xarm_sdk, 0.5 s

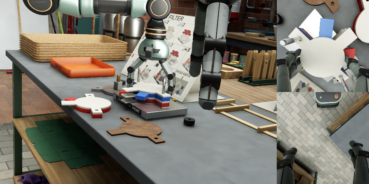R 599 -108 230, 0 0 -100, 0 100 0, 126, tips 0 -75 146, 12 74 147, -12 74 147. L 479 465 60, -1 -2 -100, -99 13 1, 103, tips 0 61 146, 12 -59 147, -12 -60 147. Base. Camera 572 -516 317, -12 96 -27, 99 15 9
right.set_servo_cartesian([599.0, -108.2, 230.3, -179.9, -0.1, 180.0])
right.set_gripper_position(850)
right.move_thumb(0.0, -74.9, 145.6)
right.move_index(11.5, 73.7, 146.7)
right.move_middle(-11.5, 73.7, 146.7)
left.set_servo_cartesian([479.5, 465.1, 59.7, 179.6, -0.9, -97.5])
left.set_gripper_position(697)
left.move_thumb(0.0, 61.2, 145.6)
left.move_index(11.5, -59.0, 147.0)
left.move_middle(-11.5, -59.8, 146.9)
base.move(0.0, 0.0, 0.0)

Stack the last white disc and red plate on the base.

right.set_servo_cartesian([599.3, -108.0, 230.2, -180.0, -0.2, 180.0])
right.move_index(11.5, 73.6, 146.8)
right.move_middle(-11.5, 73.6, 146.8)
left.set_servo_cartesian([478.1, 464.5, 70.9, 179.5, -1.0, -97.0])
left.set_gripper_position(787)
left.move_thumb(0.0, 68.2, 145.6)
left.move_index(11.5, -65.9, 147.0)
left.move_middle(-11.5, -65.7, 147.0)
base.move(-0.2, 0.1, 0.0)
